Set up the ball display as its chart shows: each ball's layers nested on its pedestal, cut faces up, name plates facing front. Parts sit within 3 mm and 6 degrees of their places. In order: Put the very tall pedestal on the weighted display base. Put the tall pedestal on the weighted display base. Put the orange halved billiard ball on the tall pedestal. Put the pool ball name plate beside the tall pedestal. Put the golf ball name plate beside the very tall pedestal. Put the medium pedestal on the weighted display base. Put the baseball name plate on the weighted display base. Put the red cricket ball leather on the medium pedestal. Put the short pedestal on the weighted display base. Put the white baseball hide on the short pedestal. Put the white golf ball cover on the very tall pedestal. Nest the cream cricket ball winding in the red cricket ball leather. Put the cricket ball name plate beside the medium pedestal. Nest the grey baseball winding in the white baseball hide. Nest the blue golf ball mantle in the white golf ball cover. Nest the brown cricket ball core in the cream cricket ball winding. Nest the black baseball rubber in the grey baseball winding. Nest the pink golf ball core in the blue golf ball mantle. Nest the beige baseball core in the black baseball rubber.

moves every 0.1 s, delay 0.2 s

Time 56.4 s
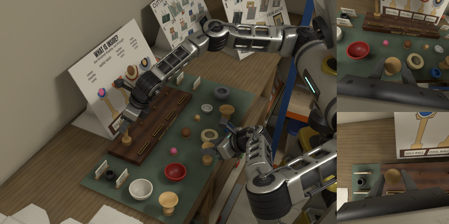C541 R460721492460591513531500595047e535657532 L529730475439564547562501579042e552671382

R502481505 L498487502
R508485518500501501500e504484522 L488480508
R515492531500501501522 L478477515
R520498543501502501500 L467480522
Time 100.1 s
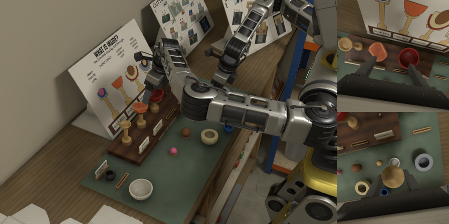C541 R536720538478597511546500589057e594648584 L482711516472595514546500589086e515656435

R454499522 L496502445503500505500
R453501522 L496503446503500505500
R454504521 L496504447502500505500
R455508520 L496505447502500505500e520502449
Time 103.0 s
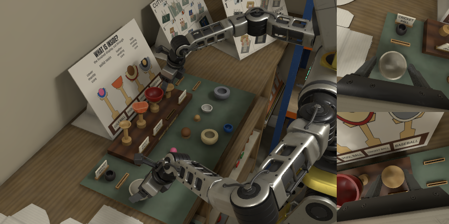C541 R496732558476596512546500589057e577664568 L475740440449582526546500589086e542666371

R500501499500500500510 L500500500500500500480
R500501499500500500507
hold
hold
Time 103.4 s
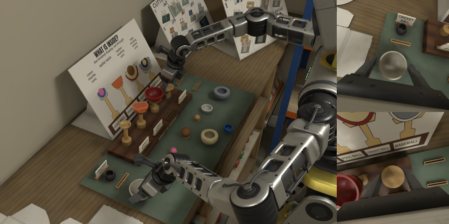C541 R496732558476596512546500589067e577664567 L475740440449582527546500589084e541666372

R500499501 L500498500
R500494501 L500492501
R500486501 L500484501
R503477501500501500500 L501471503
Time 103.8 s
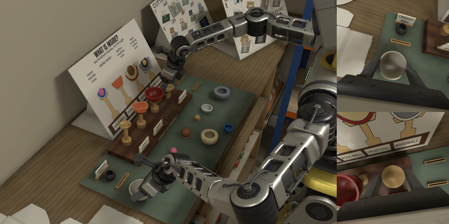C541 R496732557476596512546500589064e577664567 L475740440449582526546500589071e542666371

R508470503500501500506 L501459506
R520469510500502500500e516476521 L503454515
R532471517500504500500e526474530 L504455524
R541478521500506499500 L505460534e481491514
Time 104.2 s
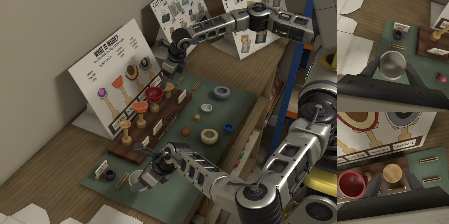C541 R497723558476596512546500589066e579659570 L475728442449582527546500589071e543665370

R545485522500506499500 L506467541
R547489523500506499500 L506473546
R547492524500507499500 L507478548e471490533
R547493524499507500500 L507482550e471489537
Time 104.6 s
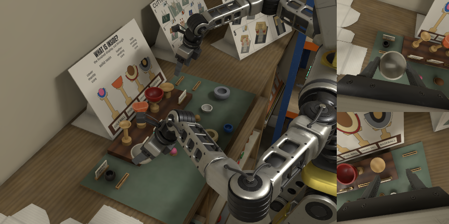C541 R513713566477596514553500585070e593649583 L478711455449582526546500589071e537661375

R548495524499507500500 L508486551e473489540
R548496524500507499500 L508489552
R548497524500507499500 L508491552
R548497524500508499500 L508493552
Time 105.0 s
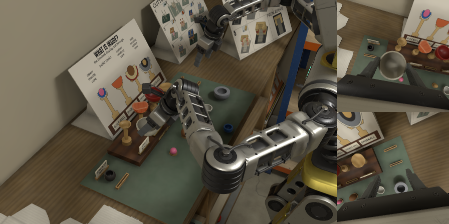C541 R536710577479596516562501579070e616647596 L482703479449582526546500589071e522656396

R548498524500508499500 L508496553
R547498524500507499500 L508498553
R547499523500507499500e551509504 L508499553
R548500523500506500500e553512500 L508500553
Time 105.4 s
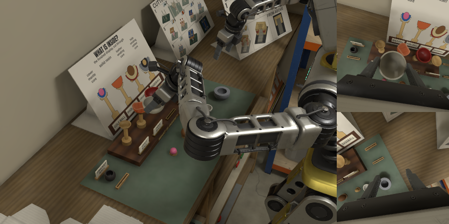C541 R554708585481596518569500572070e632649600 L485700499449582526546501589071e517654412

R548500523500506500500 L508502553
R547501523500506499500 L508505553
R545501523500505499500 L508507552
R540502520500503499500 L507510551
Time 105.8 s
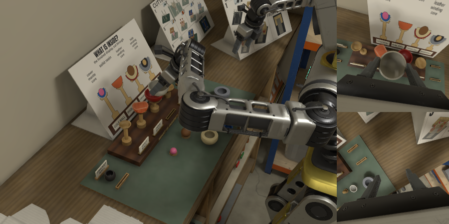C541 R575708595482596520576501565070e655654600 L489700521449582526546501589071e515653435

R534504516500502500500 L507514551e516506551
R523505511 L507521548
R513505507 L506526543
R505502503 L503531531
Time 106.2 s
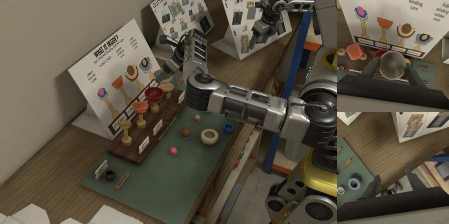C541 R592709603483596520579501561070e673663594 L493705544449582526546500589071e521656457

L501532519
R500500500 L500526508
L500517502
L499508500
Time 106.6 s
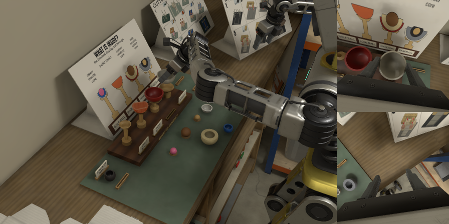C541 R596710605483596521579501561070e677666592 L495717558449582526546500589071e528664472

hold
hold
hold
L500502499
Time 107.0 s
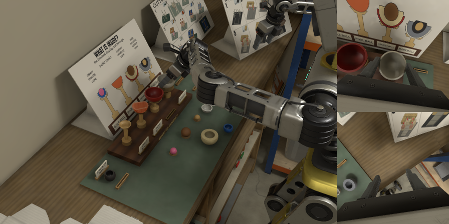C541 R596710605484596521579500561070e677666592 L495722558449582527546500589071e529666473

L501504498
L501505499
L500505499
L500504500
L500503500
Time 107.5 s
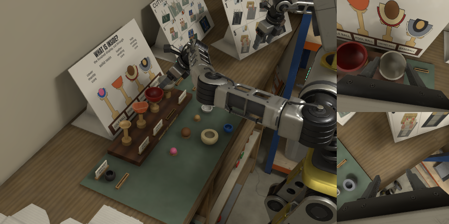C541 R596710605484596521579500561070e677666592 L495723558449582527546500589071e529667472

hold
L500501500500499500510
L500500500500499500509
hold
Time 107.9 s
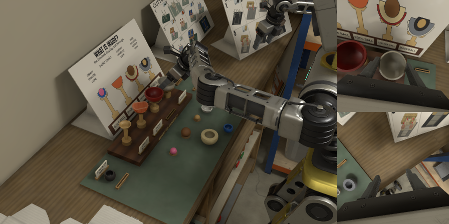C541 R596710605484596521579500561070e677666592 L495724558449582526546500589071e529668473

hold
L500499500
L500493500
L501486499500500499500
L510481496499500498500
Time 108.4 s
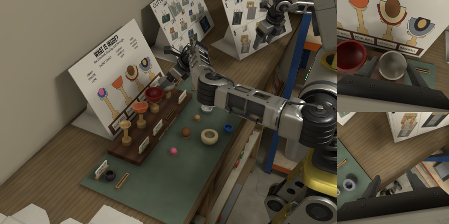C541 R596710605484596521579500561070e677666592 L495724558448582526546500589080e529668473

L521481491499498497475
L536487486498496494500e494487492
L547496481496495491500e495491493
L553505479495494488500e497498496
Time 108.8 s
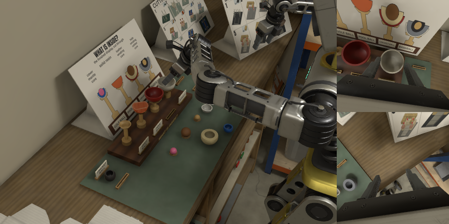C541 R596710605484596521579500561070e677666592 L500717556450583525545500589055e527664471

L553514478495494487500e498504498
R500500500 L549524480495494488500
L543533482495494489500
L532538487496495490500
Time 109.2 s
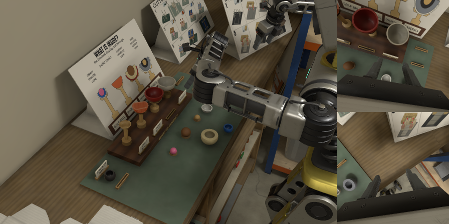C541 R596710605484596521579500561070e677665592 L520718547462591517538499593055e526662468

L520537492497496492500
L510529496
L504518498499499499500
L501508499
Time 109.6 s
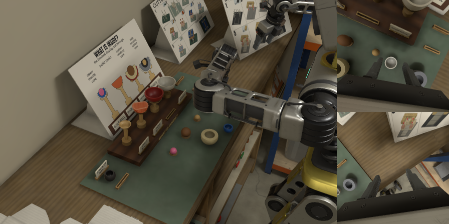C541 R596710605484596521579500561070e677665592 L534733541474596509530500595055e527671469

hold
hold
L500506500
L500512500
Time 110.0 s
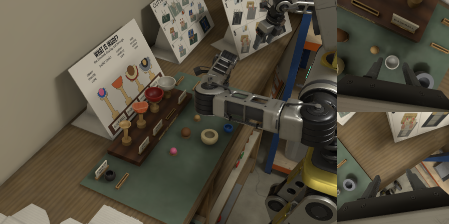C541 R596710605484596521579500561070e677665592 L535738541475596507529500596055e527673469

L500513500
L500510500
L500507500
L500505500
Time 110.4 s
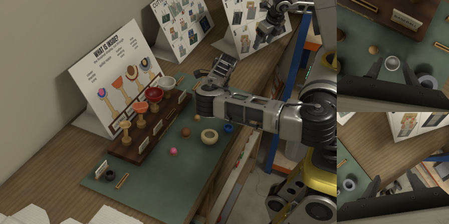C541 R596710605484596521579500561070e677665592 L535741541475596508530500596055e528675469

L500503500500500499500
R499500499500500500504 L500501500500500499480
R497498494
R493495487
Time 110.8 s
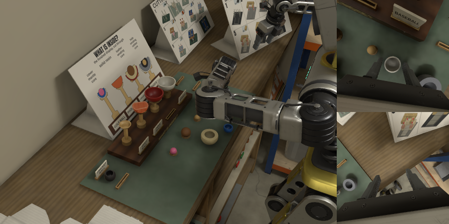C541 R596710605484596521579500561070e677665592 L535744541475597507530500596055e528677469

R486495474500498500500
R479497462500496500500 L499499500
R474498455501494500500 L499493500
R473499453501493501500 L499484499
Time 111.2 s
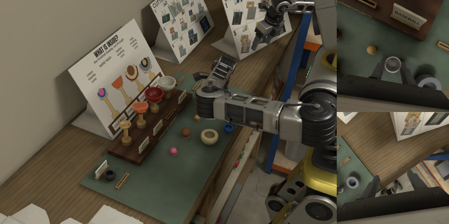C541 R593709599483596520579501562074e673663594 L535744541476597507530500596041e528677469

R473500452500493501500e455477510 L496470497
R473501451500492501500e449476507 L491459493
R473501452500491501500e445477502 L482456487
R473502451500491501500e442480498 L473460481
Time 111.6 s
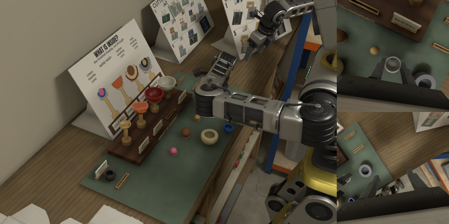C541 R581708579481596520573500569074e656655600 L534737540475597508530500596041e527673468

R473502451500491501500e440482493 L465468476
R473503451500491501500e440486488 L461475473
R473504452500490501500e441488482 L459480471
R472505452501490502500e442491477 L457484471
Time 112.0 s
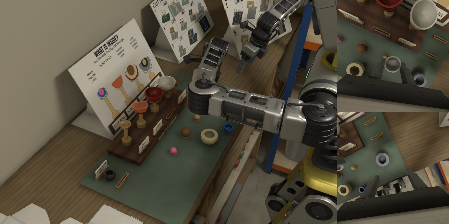C541 R569709558477596518563500578074e631646600 L524720533476597508530500596041e521664458

R473506452501490502500e445495473 L456488470
R473507452500491501500e449499470 L456491469
R473507452500491501500e453501467 L455492469
R473509452500491502500e456504463 L455494469
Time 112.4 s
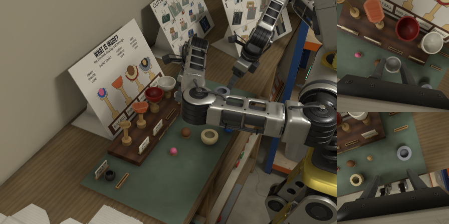C541 R556712535473595516550500587074e600642587 L503712519476597508530500595041e516660441

R474512452500491502500e460507462 L455496469
R474515453500492501500 L455498469
R475520456500493501500 L455501469
R477525460500494501500 L456503470
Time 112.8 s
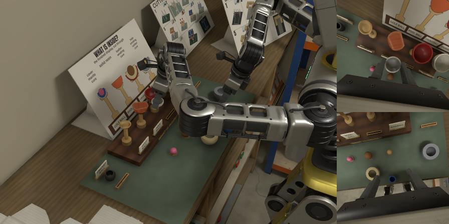C541 R545715517470594513540500592074e586643575 L486710508476597508530500596041e515660433

R483530470500495501500 L461505473500500501500
R490532481500497501500 L468508477e500501494
R495526492 L479509486
R498517498 L489508493
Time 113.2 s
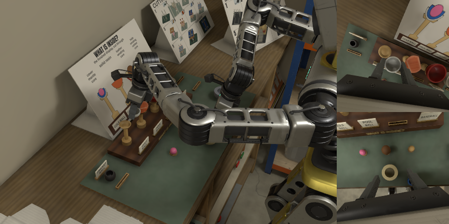C541 R536726500468594511531500595074e574651560 L467711495476597508530500595041e515661428

R499508500 L497506498
hold
L500500500
R501500501
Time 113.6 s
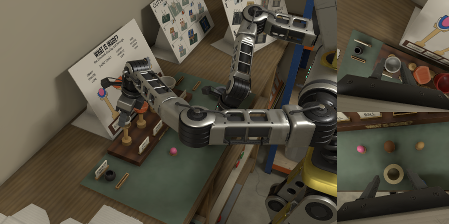C541 R534734498468594510530500595074e572656557 L461715491475597508530500595041e515662427

R501501501
R500506500 L500502501
R500512500500499500500 L500504502
R500513500 L500506502
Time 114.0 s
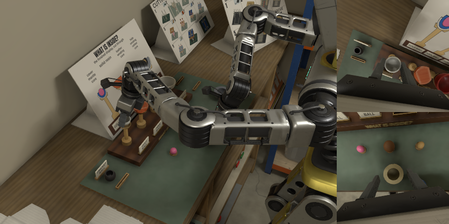C541 R534734498468594510530500595074e572656557 L461715491475597508530500595041e515662427

R500511500 L501506501
R501508500 L501505500
R500505500 L500503499
R500502500
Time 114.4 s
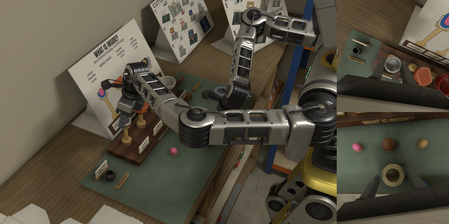C541 R534739498467594510530500596074e572659556 L461717492475597508530500595041e515663427

hold
R500500500500500500483 L500500500500500500510
L500500500500500500508
hold
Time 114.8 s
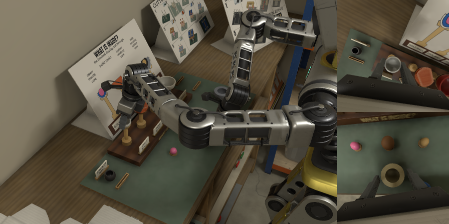C541 R535740498467594510530500596074e572660556 L461717491475597508530500595041e515663427

hold
hold
R500500500500500500495
R500499500
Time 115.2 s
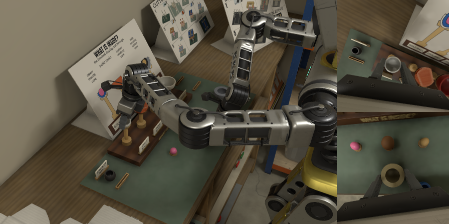C541 R534740498468594510530500596061e572660556 L461717491475597508530500595049e515663427

R500493500e500492499 L500494500
R499485501 L500488500
R497472502 L499484498
R492462506 L497483495500501501500
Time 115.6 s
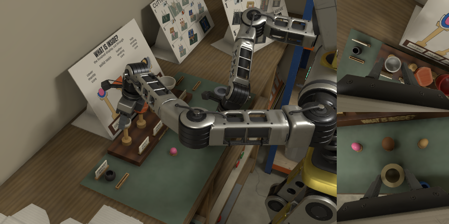C541 R534738498467594510530500596061e572659556 L461716491475597508530500595049e515663427

R484459512 L491487484502502504500
R475461518 L483493472503503508524
R468468522 L478501463505504511500
R463475525 L476506462506505514500e510506454
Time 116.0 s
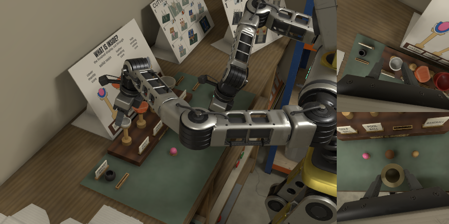C541 R530723502467594510530500596061e574651559 L458710487471595510532500595049e515661424

R461481528 L477512463506505516500
R459485529 L479516467506506516500
R459490530 L482525472506506516500
R458493530 L484532477506505515500
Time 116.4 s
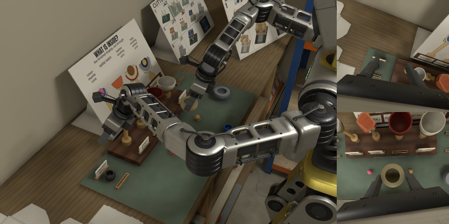C541 R512712515468594510530500596061e576648563 L447714470451584522540499592073e520665402

R458495530 L490535484505504512500
R459498529 L494531492504503509500
R464500526 L497523497503502505500
R470503521 L499515498501501502500
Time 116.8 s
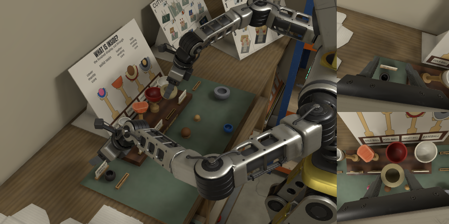C541 R496710527468594510530500596061e575650561 L442726463439573531545500589073e523671394

R479504514 L500507499
R488505507
R495503503
hold
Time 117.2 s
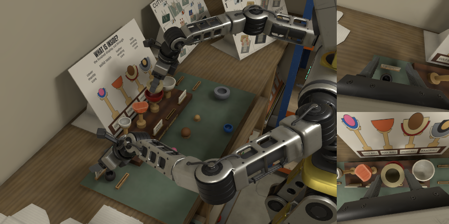C541 R485711535468594510530500596061e571655553 L442732462438571533547500588073e524674394

hold
hold
R501504499 L500507500
R501507499 L499514500
R501510499 L499517500
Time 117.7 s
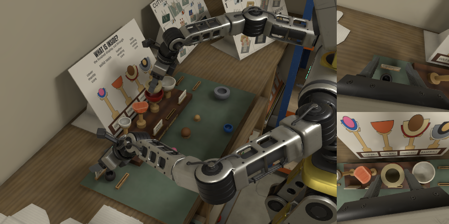C541 R484711535468594510530500596061e571656553 L442732462438571533546500589073e524674394

R500510500 L500514501
R500510500 L500511500
R500509500 L500508500
R500507500 L500506500
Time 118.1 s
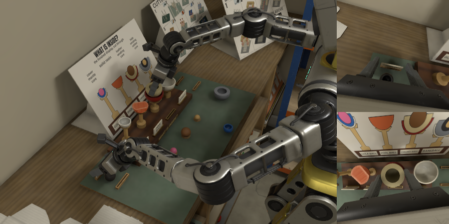C541 R485715535468594510530500596061e570658553 L441738462438571533546500589073e524676395

R500504500 L500505500
hold
hold
R500501500500500500510 L500500500500500500480
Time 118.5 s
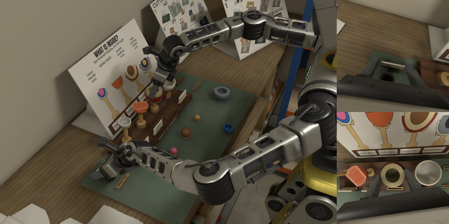C541 R485718535468594510530500596061e570659553 L441741462438571533546500589073e524678396

R500501500500500500507
hold
hold
R500499500 L500498500
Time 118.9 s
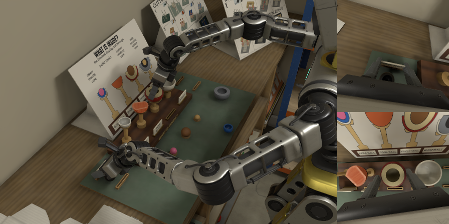C541 R485718535467594510530500596069e570659553 L441741462438571533546500589059e524678396

R500495500 L500492500500500500493
R501490501 L500484500
R508489504 L501470501
R519491508500501500510 L503458504
